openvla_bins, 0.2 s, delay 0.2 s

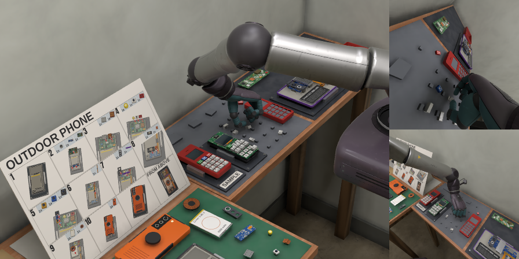R 154 -11 1831, 27 91 31, 77 -40 51, 5, tips 18 32 106, 18 61 108, 7 43 74, -10 40 66, -21 39 60. Base. Camera 1071, -2 -81 -58

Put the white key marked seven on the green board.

128 130 129 128 128 128 14 128 128 128 128 128 128 128 128 128 128 128 128 128 128 128 128 128 128
